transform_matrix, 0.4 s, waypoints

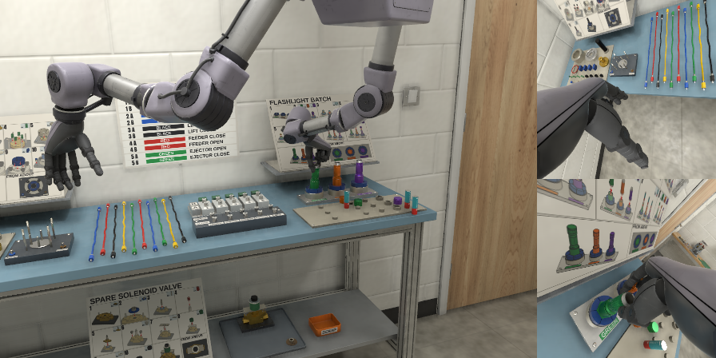R 395 -391 984, 0 1 -100, -17 -99 0, 9, tips 11 29 123, 22 62 125, 5 45 63, -12 42 56, -28 40 51. L 492 451 1140, -37 -5 -93, -93 -7 37, 96, tips 15 12 123, 26 -105 124, 5 -106 125, -16 -106 122, -40 -102 103. Base. Camera -441 945 1402, 60 -75 -28, -79 -61 -3
right matrix: 0.986 -0.169 -0.001 0.395 -0.169 -0.986 0.005 -0.391 -0.002 -0.005 -1.000 0.984; gripper: 0.009; thumb: 0.011 0.029 0.123; index: 0.022 0.062 0.125; middle: 0.005 0.045 0.063; ring: -0.012 0.042 0.056; little: -0.028 0.040 0.051
left matrix: 0.086 -0.926 -0.367 0.492 -0.996 -0.074 -0.047 0.451 0.017 0.369 -0.929 1.140; gripper: 0.096; thumb: 0.015 0.012 0.123; index: 0.026 -0.105 0.124; middle: 0.005 -0.106 0.125; ring: -0.016 -0.106 0.122; little: -0.040 -0.102 0.103
base: 0.000 0.000 0.000

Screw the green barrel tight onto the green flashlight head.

right matrix: 0.888 -0.460 -0.004 0.396 -0.460 -0.888 0.004 -0.389 -0.006 -0.001 -1.000 0.984; gripper: 0.000; thumb: 0.020 0.063 0.109; index: 0.019 0.030 0.108; little: -0.028 0.041 0.051
